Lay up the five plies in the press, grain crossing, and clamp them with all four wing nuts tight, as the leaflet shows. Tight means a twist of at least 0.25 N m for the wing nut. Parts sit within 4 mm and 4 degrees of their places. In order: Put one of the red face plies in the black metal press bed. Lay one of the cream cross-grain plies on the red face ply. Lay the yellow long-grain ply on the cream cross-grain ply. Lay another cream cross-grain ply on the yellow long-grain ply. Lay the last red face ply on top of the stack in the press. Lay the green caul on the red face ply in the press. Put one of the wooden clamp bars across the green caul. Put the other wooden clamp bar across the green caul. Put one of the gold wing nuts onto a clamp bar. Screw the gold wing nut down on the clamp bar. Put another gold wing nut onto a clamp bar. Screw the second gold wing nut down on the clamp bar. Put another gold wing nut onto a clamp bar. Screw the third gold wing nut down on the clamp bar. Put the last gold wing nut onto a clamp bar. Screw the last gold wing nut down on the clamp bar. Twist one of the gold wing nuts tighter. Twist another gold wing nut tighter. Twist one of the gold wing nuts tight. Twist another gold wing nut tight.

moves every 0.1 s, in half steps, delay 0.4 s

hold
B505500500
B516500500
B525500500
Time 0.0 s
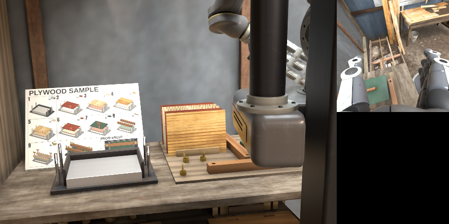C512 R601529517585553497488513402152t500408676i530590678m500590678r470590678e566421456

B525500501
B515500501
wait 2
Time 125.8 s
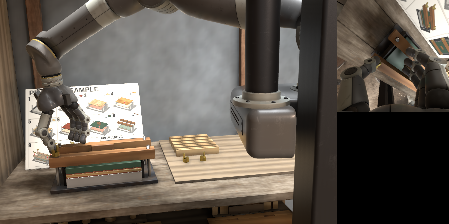C512 R423580513508599509564488576065t500453676i530542678m500541678r470541678e501474467

R452502455
R441504490
R444502523t500496501
R472500549
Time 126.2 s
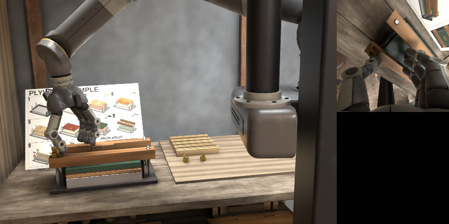C512 R428579503507599510564488576059t500459675i530542678m500541678r470541678e503465463

R502502560t500497501
R533500550
R556500526t500501500
R557498491t500503499
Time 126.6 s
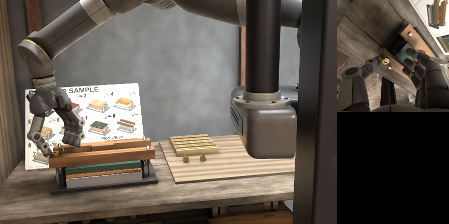C512 R417580506508599509563488576063t500455676i530542678m500541678r470541678e497478463

R547500459t500504499e527434497
R527500457t500504499
R513502476
hold
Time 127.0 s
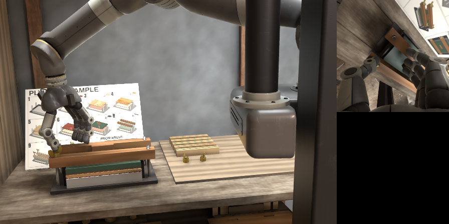C512 R426580512508599509564488576065t500453676i530542678m500541678r470541678e502470467

hold
R510480502500496498500t500498501
R522462511500490498500t500497501
R545468528498478500500
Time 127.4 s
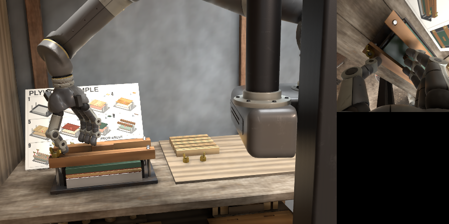C512 R429580507508599509564488576059t500459675i530542678m500541678r470541678e504465466

R569490543496468497500t500499500
R578502549498464498500
R578502547498464498500
R578500547496464497500
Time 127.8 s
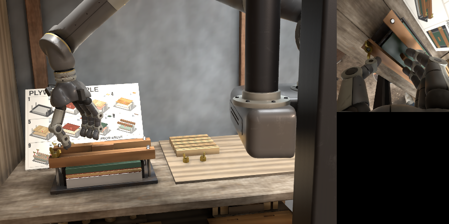C512 R434575509507599510556488582062t500457676i530542678m500541678r470541678e509459467

R578500549496464497500
R578502549498464498500
R578500547498464498500
R578500547496464497500
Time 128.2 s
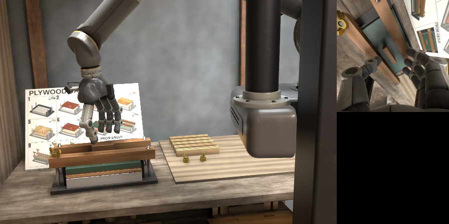C512 R452575520506599510531488594062t500456676i530542678m500541678r470541678e520452474

R578500549496464497500
R578502549498466498500
R578502547498464498500e559494530
R580502547498464498500
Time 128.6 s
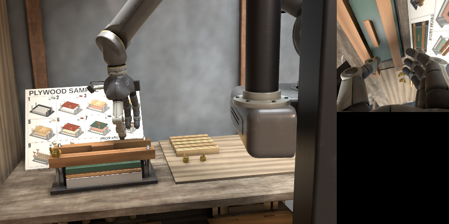C512 R469575531505599510503490599062t500456676i530542678m500541678r470541678e531447481

R578502549498464498500
R576504546498464498500
R578506547499464496500
R580508547501464496500
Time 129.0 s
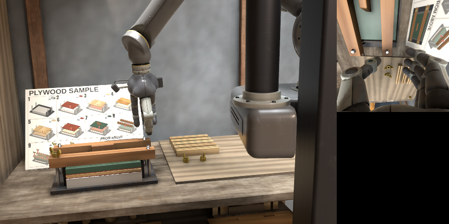C512 R484576541504599510478491597062t500456676i530542678m500541678r470541678e541446486

R578510547500464498500
R576510546500466498500
R576510548503464496500
R576512548503464496500
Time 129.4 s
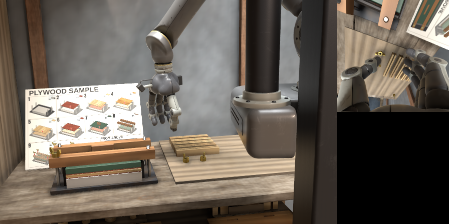C512 R501577552503599511452492587062t500456676i530542678m500541678r470541678e553445491

R578512547500464498500
R578512547500464498500
R578512547503464496500
R576512546503464496500
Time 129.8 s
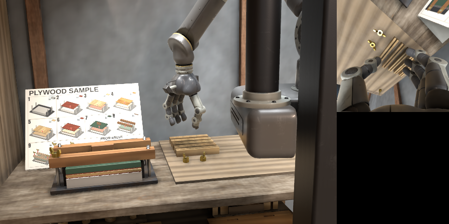C512 R520580564502599512427493568062t500456676i530542678m500541678r470541678e567448497

R576510546502464498500
R578512547502464498500
R578512549503464496500e560532514
R576512546503464496500
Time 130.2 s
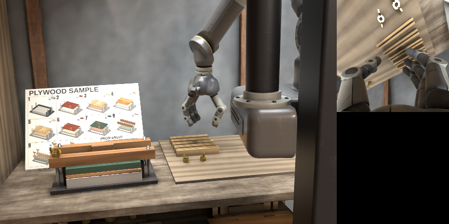C512 R535582573501599514412494547062t500456676i530542678m500541678r470541678e576451500

R578512547500464498500
R578512547500464498500
R578512549503464496500
R578512547503464496500
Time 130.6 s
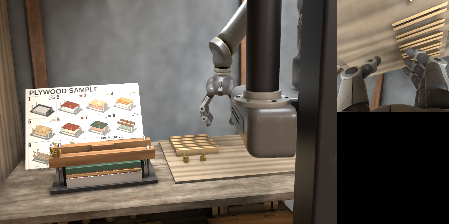C512 R554585585498599515402496517062t500456676i530542678m500541678r470541678e593459504

R576510546502464498500
R576510546502464498500
R578510547505464497500
R578510549504464499500
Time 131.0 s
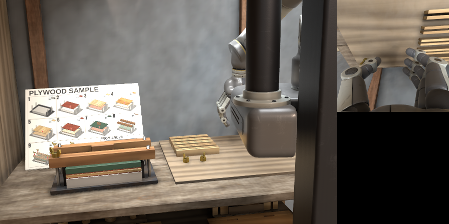C512 R571588596496599514401498489062t500456676i530542678m500541678r470541678e603469506

R574510546504466499500
R558522534502474498500
R534530521502482498500
R514520511
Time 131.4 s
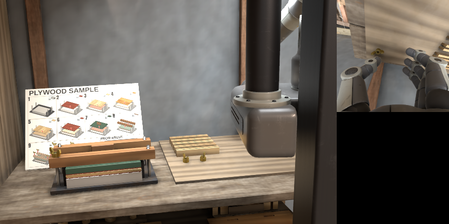C512 R588590607493599515408499462062t500456676i530542678m500541678r470541678e610481508

R504506503
hold
hold
hold
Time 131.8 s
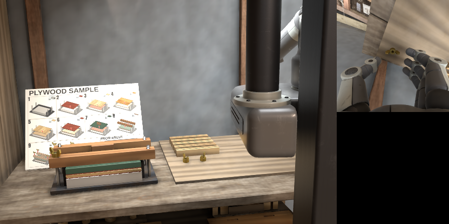C512 R597595612491599514414500449062t500456676i530542678m500541678r470541678e611491510

hold
R498520500
R498540500
R498542500
R500530500500502500500
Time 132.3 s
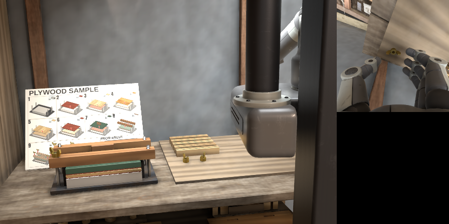C512 R597595612491598515414500449062t500456676i530542678m500541678r470541678e611491510

R500524500
R498524500
R498516500
R500504500
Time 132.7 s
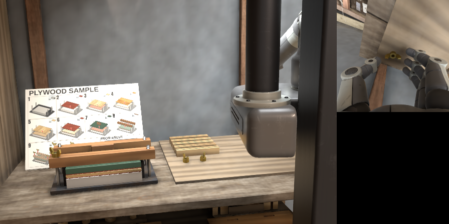C512 R597602612491599515414500449062t500456676i530542678m500541678r470541678e610496511

hold
hold
Rt500508500i500492500m500492500r500491500
Rt500512500i500488500m500488500r500488500
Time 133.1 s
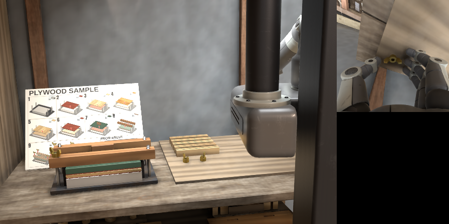C512 R597605612491599515414500450062t500456676i530542678m500541678r470541678e609498511

Rt500512500m500488500r500488500
Rt500511500i500488500m500494500r500495500
Rt500499500i500495500m500501500r500495500
Ri500496500m500500499
Rt500504499i500501500m500496499r500499500
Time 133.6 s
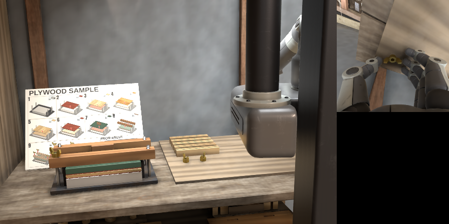C512 R596605612491599514413500450048t500463676i530536678m500534678r470533678e609498511

Rt500509498i500501500m500495499r500499499
Rt500513497i500499500m500493499r500498499
Ri500497500r500497499
Rm500491499
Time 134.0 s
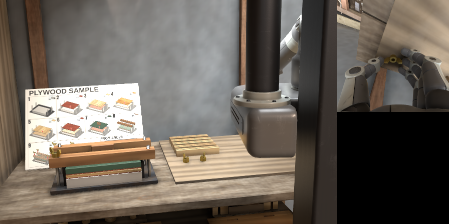C512 R597605612491599515413500450049t500463676i530528678m500535678r470527678e609498511

Rt500508498m500489498
hold
hold
R493478496
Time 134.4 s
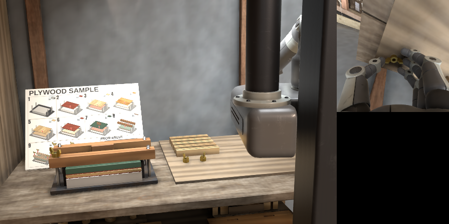C512 R597605612491599515413500450046t500468676i530527677m500537679r470525677e609498511

R481456492
R453454478500498500500e508446489
R426470464
R412478460500498500500
R409478457
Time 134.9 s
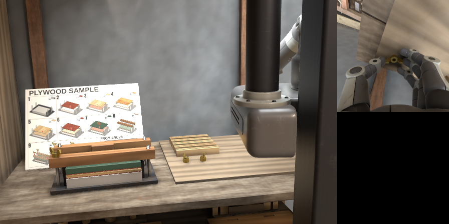C512 R595602612491599515414500450046t500468676i530526677m500537679r470524677e610493511

R409478455500498500500
R409478457
R409478457498498502500
R409480457498496502500
